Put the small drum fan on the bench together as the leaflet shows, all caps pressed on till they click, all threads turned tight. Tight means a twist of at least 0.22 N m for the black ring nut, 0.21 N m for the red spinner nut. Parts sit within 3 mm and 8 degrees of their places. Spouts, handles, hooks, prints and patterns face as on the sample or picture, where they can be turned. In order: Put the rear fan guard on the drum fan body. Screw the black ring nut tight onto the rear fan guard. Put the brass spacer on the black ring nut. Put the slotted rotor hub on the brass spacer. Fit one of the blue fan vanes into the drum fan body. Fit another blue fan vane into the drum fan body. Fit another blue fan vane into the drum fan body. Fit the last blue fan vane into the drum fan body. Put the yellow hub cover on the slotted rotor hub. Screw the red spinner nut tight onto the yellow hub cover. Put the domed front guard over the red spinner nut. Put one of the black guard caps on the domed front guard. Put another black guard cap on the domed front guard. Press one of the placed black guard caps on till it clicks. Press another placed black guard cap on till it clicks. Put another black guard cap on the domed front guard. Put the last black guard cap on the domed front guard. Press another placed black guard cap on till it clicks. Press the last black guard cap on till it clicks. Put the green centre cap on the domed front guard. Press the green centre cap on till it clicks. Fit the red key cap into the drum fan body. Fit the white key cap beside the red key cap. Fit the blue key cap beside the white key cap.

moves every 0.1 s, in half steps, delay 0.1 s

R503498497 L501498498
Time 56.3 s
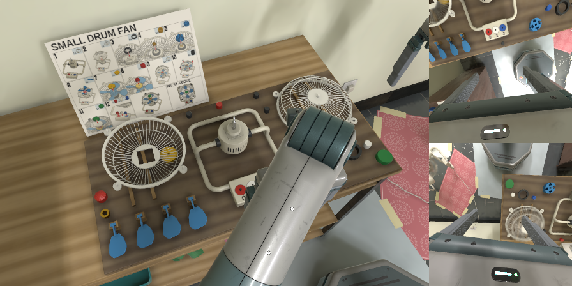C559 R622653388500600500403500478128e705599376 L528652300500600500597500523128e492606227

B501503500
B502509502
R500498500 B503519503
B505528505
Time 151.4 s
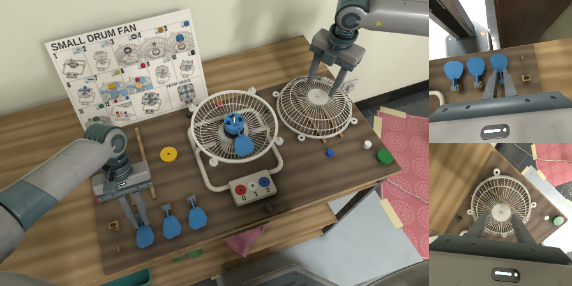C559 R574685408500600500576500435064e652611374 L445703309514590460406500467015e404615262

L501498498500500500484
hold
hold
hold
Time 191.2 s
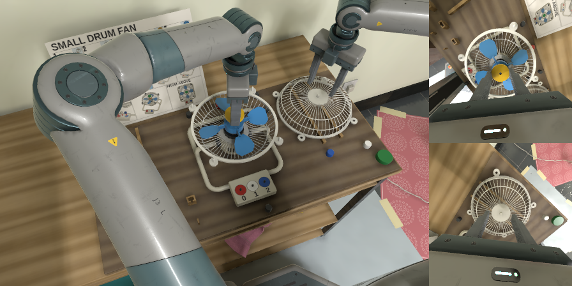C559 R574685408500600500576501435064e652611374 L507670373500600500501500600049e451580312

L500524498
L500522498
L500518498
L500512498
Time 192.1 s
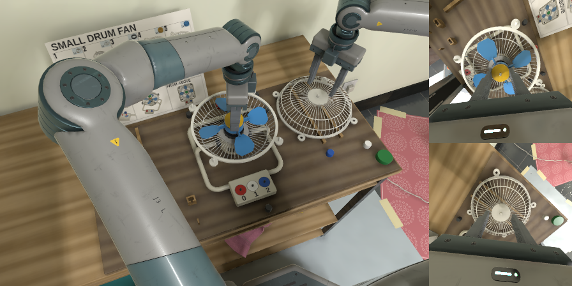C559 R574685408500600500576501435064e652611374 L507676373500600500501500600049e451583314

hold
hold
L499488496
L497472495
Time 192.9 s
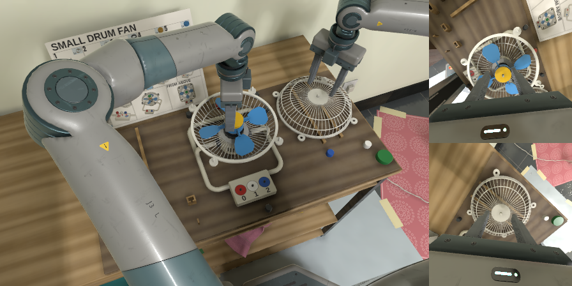C559 R574685408500600500576501435064e652611374 L501671370500600499500501600063e448581310

L359508440500492500500
L357518439500492500500e403522411
L359524438500492500500e411526409
L361530438500492500500e417530407
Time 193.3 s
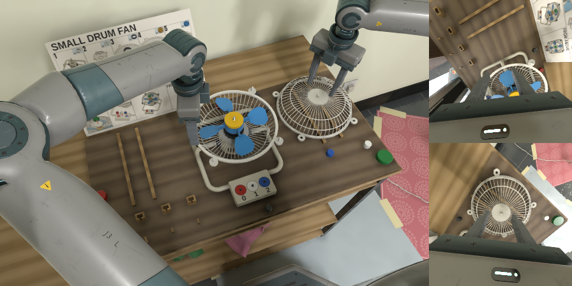C559 R574685408500600500576500435064e652611374 L477672360500600500496500600063e431582295

L361536440e424538410
L361540440500494502500e429548413
L364546441499492502500e429568413
L366550441499492502500
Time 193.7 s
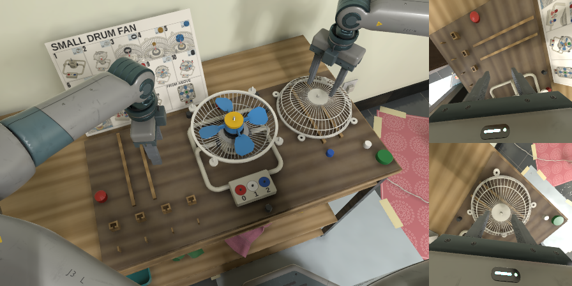C559 R574685408500600500576501435064e652612374 L453679349500600500492500600063e417588277

L366554443498492500500
L369556444500494500500
L375556445500492500500e462568423
L382552449500494502500
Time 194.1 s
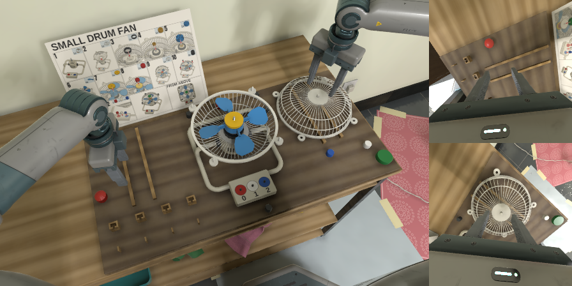C559 R574685408500600500576500435064e652611374 L429689339501600500487500599063e407600261

L401544457500494502500
L428532469
L456520480
L481508490
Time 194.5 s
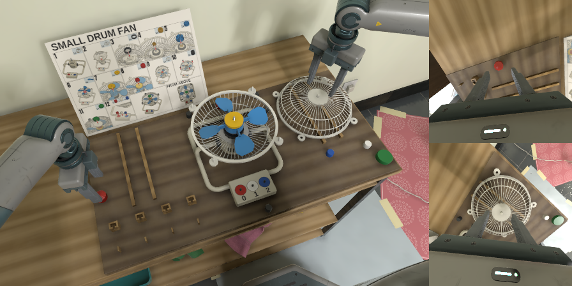C559 R574684408500600500576500435064e652612374 L413697332501600500484500599063e402609249

hold
hold
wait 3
L504496501
L506496500
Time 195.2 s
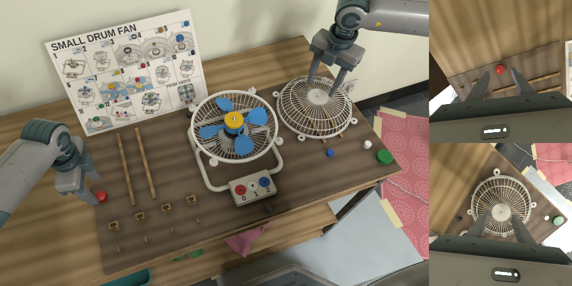C559 R574685408500600500576500435064e652612374 L411697331500600500484500599063e402610248

hold
hold
hold
L501512498500498500483
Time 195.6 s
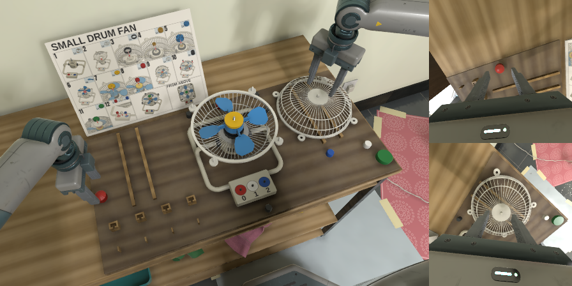C559 R574685408500600500576500435064e652612374 L412697331500600500484500599063e402610248

L503530495
L503548495
L503554495
L501550498
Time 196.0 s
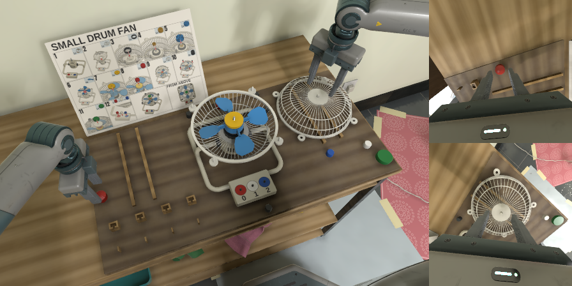C559 R574685408500600500576500435064e652612374 L412702331500600500483500599046e402612249

L501540498
L502522500
hold
hold
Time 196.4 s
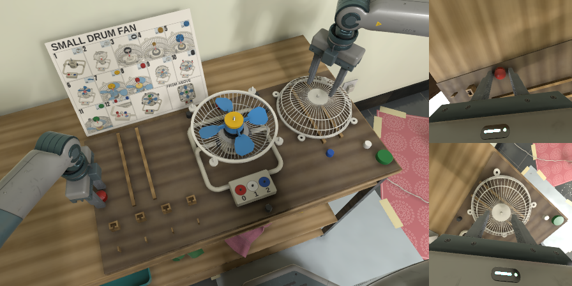C559 R574685408500600500576500435064e652612374 L412710331500600500483500599046e402615250

hold
L501498498500500500460
L501498498500500500460
L501498498500500500466e502492510
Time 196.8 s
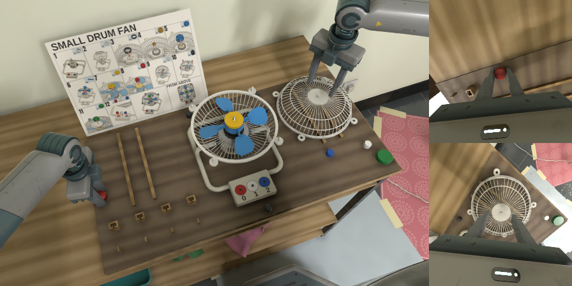C559 R574685408500600500576500435064e652612374 L412710331500600500483500599030e402615250

Le502494510
hold
hold
L502490500
L502474500
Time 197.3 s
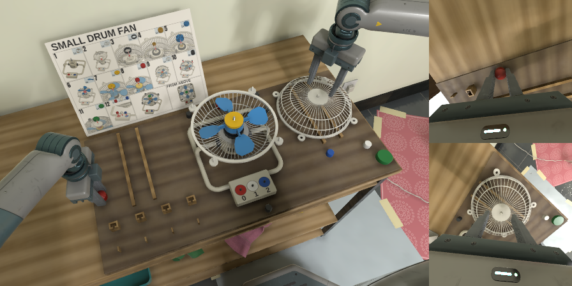C559 R574685408500600500576500435064e652612374 L412710331500600500483500599030e402614251

L516452504
L538432513
L569424528
L597424540e521454559
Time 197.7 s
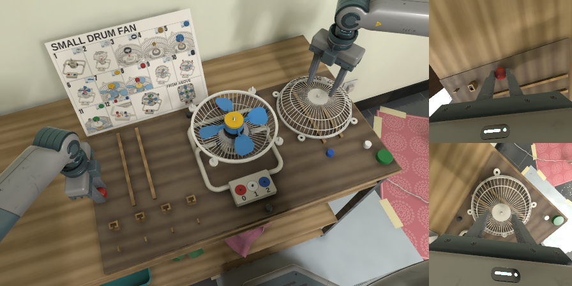C559 R574684408500600500576500435064e652612374 L414704332500600500483500599030e402612250

L617430547
L626434551
L629436552
L629438552e546454594
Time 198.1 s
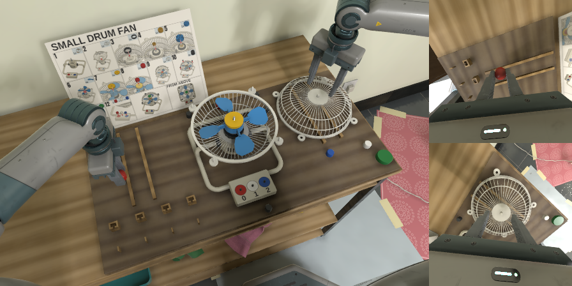C559 R574685408500600500576500435064e652612374 L432691340500600500483500599030e406604261

L628438550e552452594
L628440550e559452595
L628440550e565456593
L629440552e570458592
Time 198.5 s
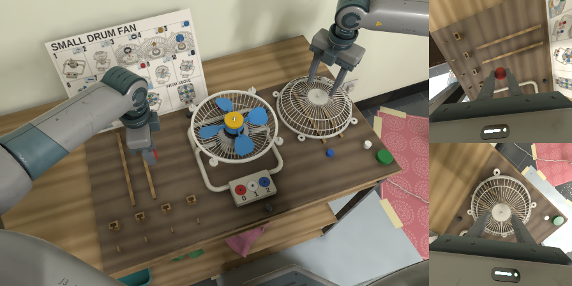C559 R574685408500600500576500435064e652611374 L454681350500600500483500599030e414595277

L631442552e577460592
L631446554e583464591
L631452554e588468589
L633460553e596472587
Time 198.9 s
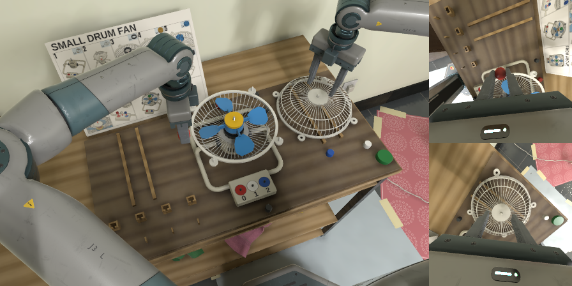C559 R574684408500600500576500435064e652611374 L477671360500600500483500599030e427587293

L628470550
L619486548
L594504536
L559522522
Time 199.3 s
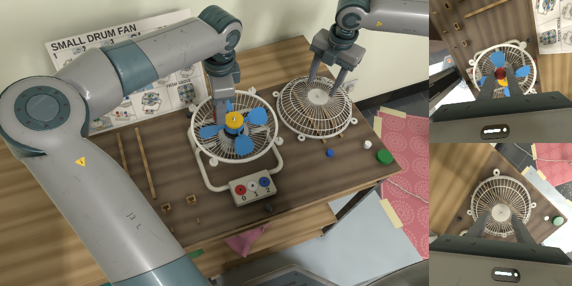C559 R574685408500600500576500435064e652611374 L499665370500600499483501599030e443583308

L527526510
hold
hold
hold
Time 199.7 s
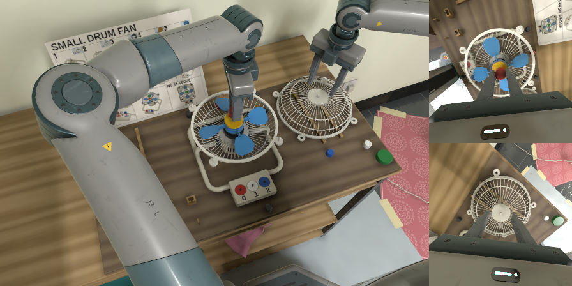C559 R574685408500600500576500435064e652611374 L507669373500600500483500599030e449585313

hold
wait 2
L497500497
L497500495
hold
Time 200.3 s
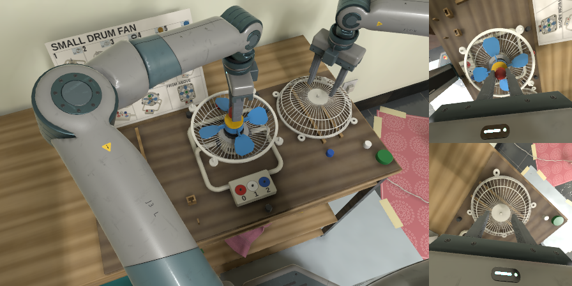C559 R574685408500600500576501435064e652611374 L507669373500600500483500599030e448585313

hold
hold
L499500496
L501502496
L501508496
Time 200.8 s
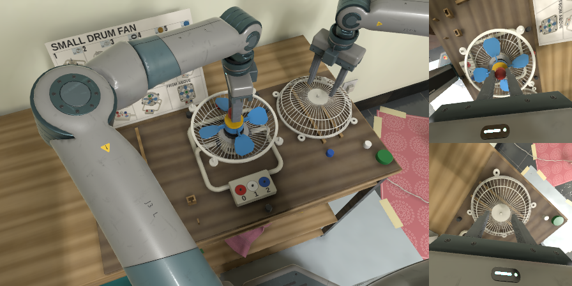C559 R574685408500600500576500435064e652611374 L506669373500600500483500599030e448585313

L499514496
L500518498
L500518498
L500512498
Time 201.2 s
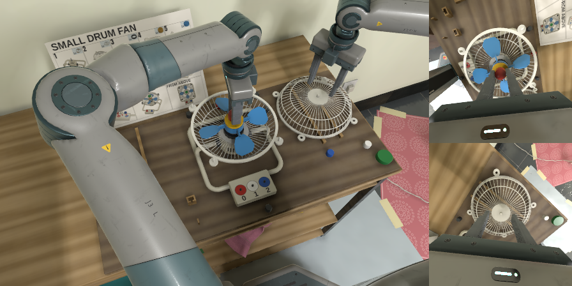C559 R574685408500600500576501435064e652611374 L507672373500600500483500599030e448587313

hold
hold
hold
L498504499500522500500
L498504499500546500500e499512504
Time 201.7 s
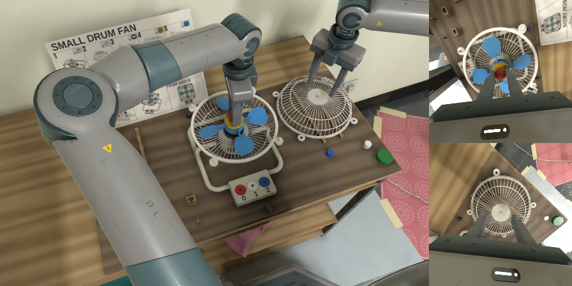C559 R574685408500600500576501435064e652611374 L507673373500600500483500599030e448587314

L498504499500580500500
L498504499500604500500
L498504499500622500500e492532508
L498504499500628500500
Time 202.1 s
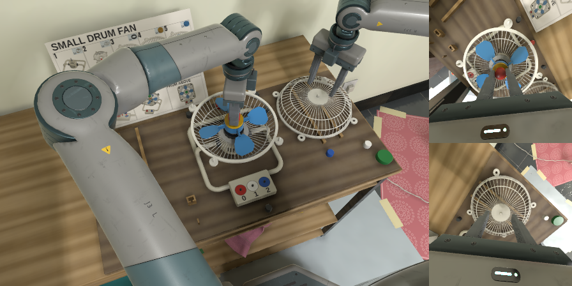C559 R574685408500600500576501435064e652612374 L507673373500600500523500597030e447590314

L496504501500630500500
L496504501500632500500e494532508
L496504501500632500500
L496504501500630500500
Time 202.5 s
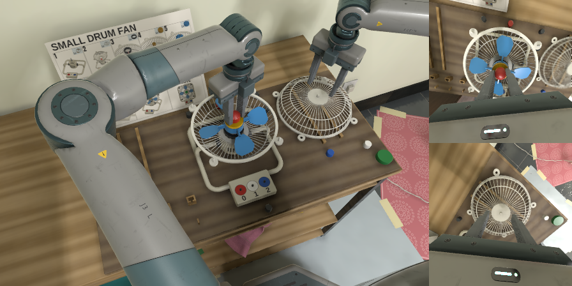C559 R574685408500600500576501435064e652611374 L507673372500600500585500553030e445595315

L497504503500630500500e498528507
L499504502500630500500
L499504502500632500500
L499504504500632500500e497524505
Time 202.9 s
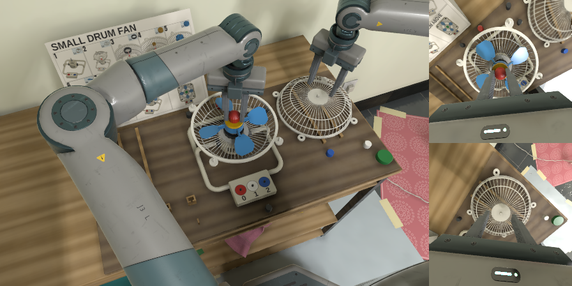C559 R574685408500600500576501435064e652612374 L506673372500600500598500478030e444598315

L499504504500632500500
L501504504500630500500
L501504504500630500500e500524506
L501504504500630498500
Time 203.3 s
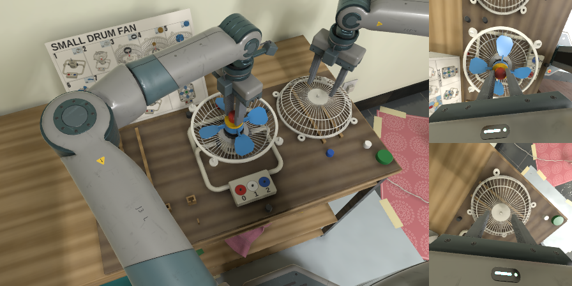C559 R574684408500600500576501435064e652611374 L506673373499600500553500415030e444602316

L501504504500632498500
L502504501500632498500e499522504
L502504501502632500500
L502504501500630500500
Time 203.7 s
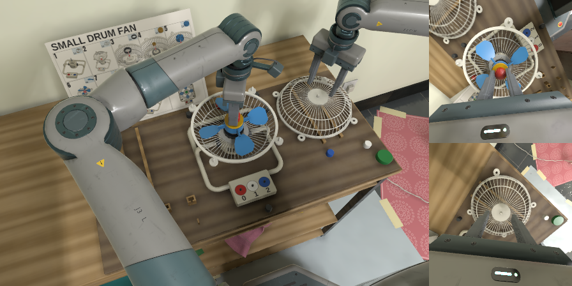C559 R574685408500600500576501435064e652611374 L506673373499600500477500403030e443605316

L502504501500630498500e501518504
L504504501500630498500
L504504499500632498500
L504504499500632500500
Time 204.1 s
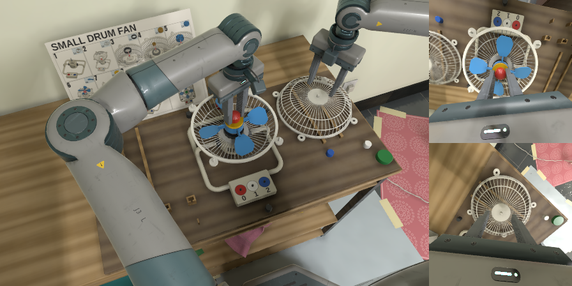C559 R574685408500600500576501435064e652612374 L506673373500600500415500447030e443608317

L502504500500632500500e501518504
L501504498500626498500
L501504498500606498500
L501504498500582500500
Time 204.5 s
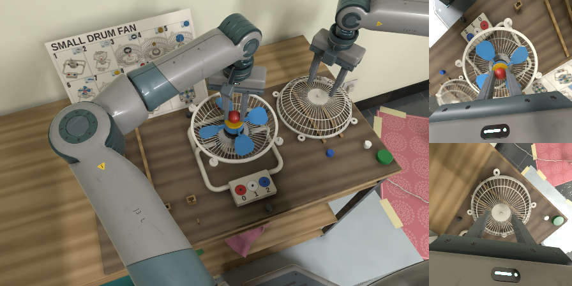C559 R574685408500600500576501435064e652612374 L506673373500600500403500523030e443610317

L501504498500550500500
hold
hold
hold
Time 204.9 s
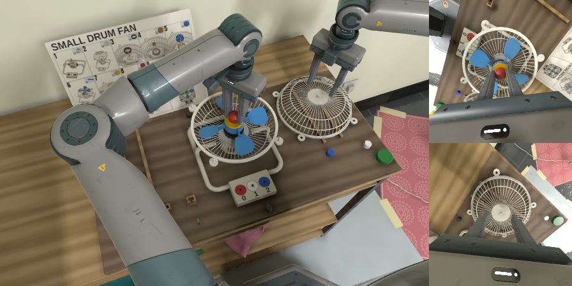C559 R574685408500600500576501435064e652612374 L507673373500600500418500557030e443612317

hold
L501504498500500498512
hold
hold
L500498498
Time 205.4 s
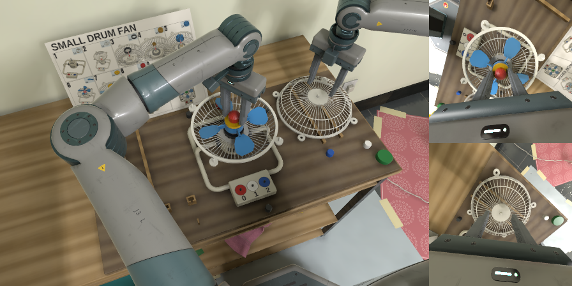C559 R574685408500600500576500435064e652612374 L507674373500600500418500557042e443612317

L500496498500488500500
L500496498500468500500e505494503
L498496499500436502500
L498496499500406502500
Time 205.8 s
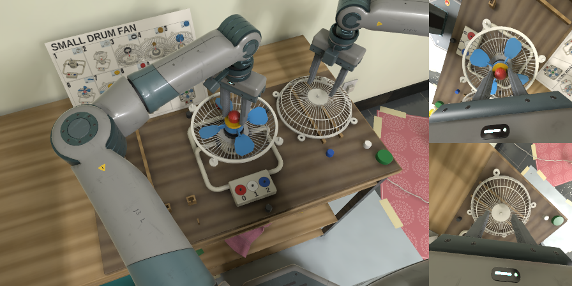C559 R574685408500600500576501435064e652611374 L507674373500600500412500548042e443611317

L499496496500382500500e502488500
L500496498500372500500
L500496498500368500500
L500498498500368500500e504488501
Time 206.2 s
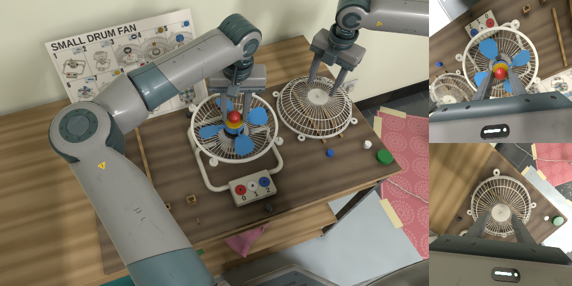C559 R574685408500600500576500435064e652611374 L507673373500600500401500490042e443609317

L499498496502366500500
L499498496502366500500
L499498496500366500500e504484499
L500498498500368500500
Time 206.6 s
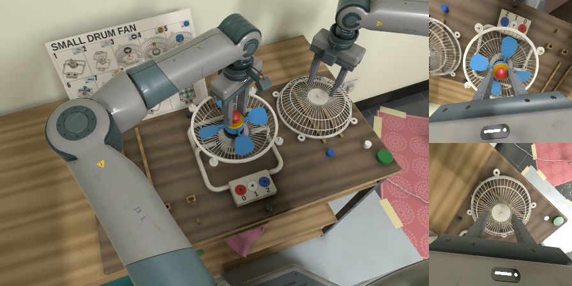C559 R574685408500600500576500435064e652611374 L507673373500600500439500421042e443607316

L500498500500368500500
L500500498500368500500e507488502
L500498498500366500500
L499498496500366500500e506478499
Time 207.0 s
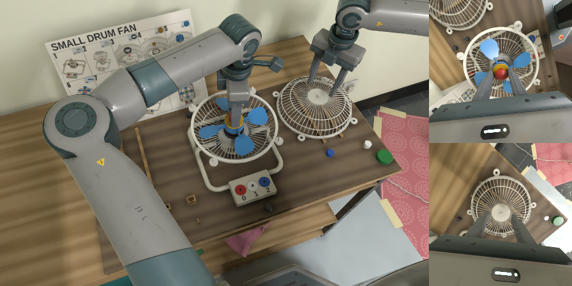C559 R574685408500600500576500435064e652611374 L507673373500600500515500401042e443604316

L499498496500366500500
L500498498500368500500
L500498498500368500500
L500498498500366500500e508482500
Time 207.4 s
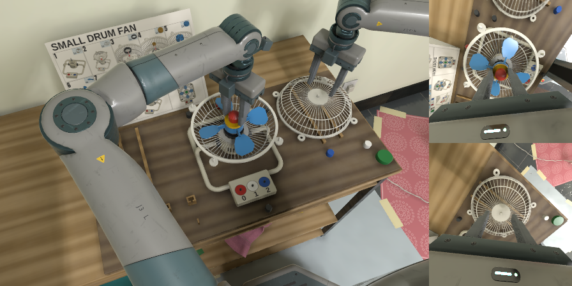C559 R574685408500600500576500435064e652611374 L507673373500600500582500443042e444600316

L499498496500366500500
L500496498500366500500e508476498
L499498496500368500500
L500498498502368500500e508478498
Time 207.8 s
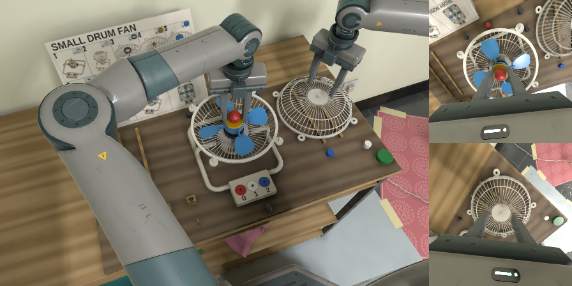C559 R574685408500600500576500435064e652611374 L507673373500600500598500520042e445596315

L499500496502368500500
L499498496500366500500e512474497
L499498496500366500500
L500496498500366500500
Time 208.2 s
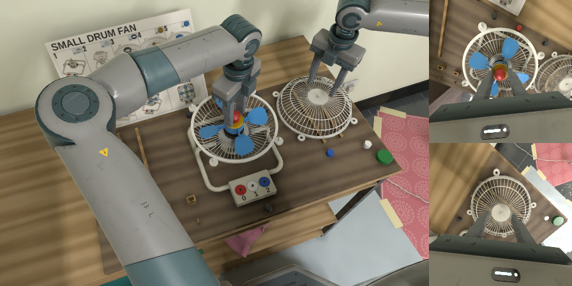C559 R574685408500600500576500435064e652611374 L507673373500600500554500584042e446592314

L500498498502380500500e512476499
L500498498502402500500
L500498498500434500500
L500498498500466500500
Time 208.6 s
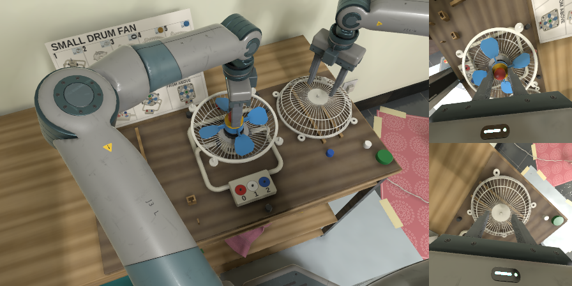C559 R574685408500600500576501435064e652611374 L506673373500600500483500598042e448587314

hold
hold
hold
L499498496500500500480
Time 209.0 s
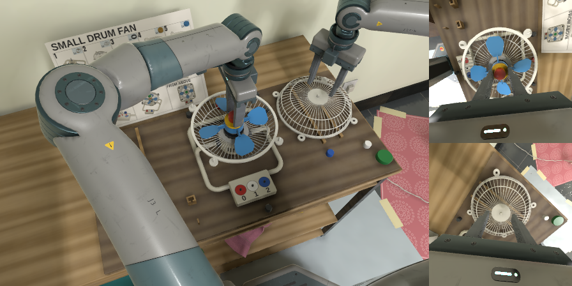C559 R574685408500600500576500435064e652611374 L507673373500600500468500595042e449586314

hold
L498498500
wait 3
L498498500502504500500
L498498500502522500500
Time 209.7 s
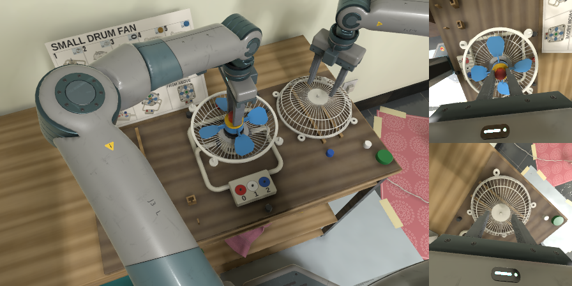C559 R574685408500600500576501435064e652611374 L507673373500600499468500595031e449586314

L498498500502546500500
L498498500500580500500e493522504
L498498500500608500500
L498498500500626500500e491530506
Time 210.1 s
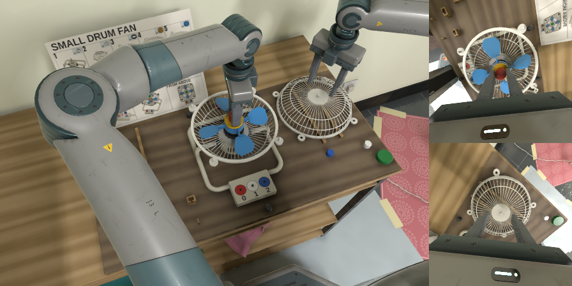C559 R574685408500600500576501435064e652611374 L507673373500600499491501600031e448588314

L498498500500632500500
L498498500500634500500e491530506
L498498500500634498500
L499498502500636500500e493530506
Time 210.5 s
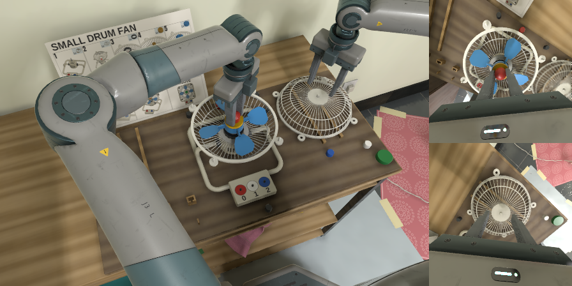C559 R574685408500600500576501435064e652611374 L507673373499600500563500578031e446593314

L499498502500636500500
L499498502500634500500e498526507
L499498502500634500500
L500498502502634500500
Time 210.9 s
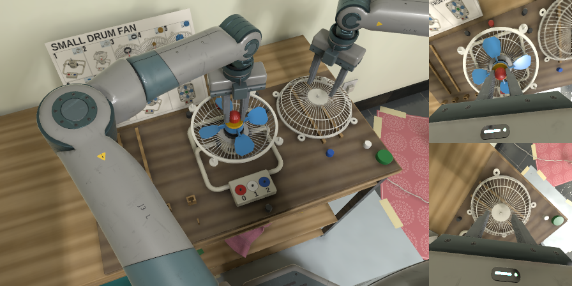C559 R574685408500600500576501435064e652611374 L506673373500600499600500508031e445597315

L500498502502634500500e497524505
L500498502502634500500
L500498502502634500500e499520504
L500498502500636498500
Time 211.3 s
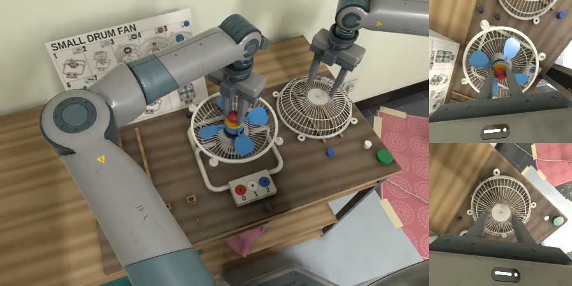C559 R574685408500600500576500435064e652611374 L506673373499600499575500434031e444601316

L502498501500636498500e499520504
L502498501500636498500
L502498501500634498500
L502498500500634498500e499522504
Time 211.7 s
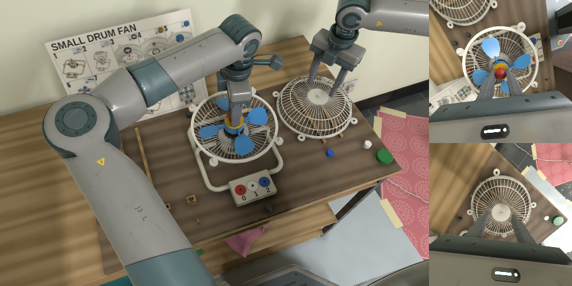C559 R574684408500600500576501435064e652611374 L506673373499600500503500400031e443604316

L502498500500634498500
L502498500500634500500
L502498500500634500500e501516504
L502498500500636500500
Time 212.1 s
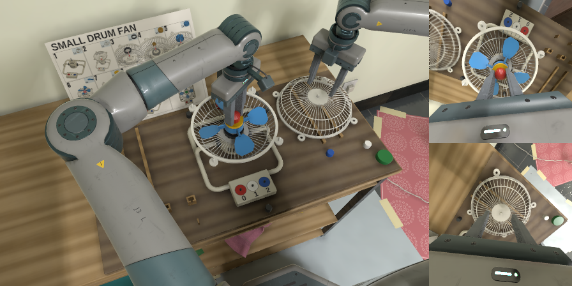C559 R574685408500600500576500435064e652611374 L506673373499600500430500428031e443608317

L502498500500636500500
L500498500500634500500e503516505
L500498500500630500500
L500498500500610500500
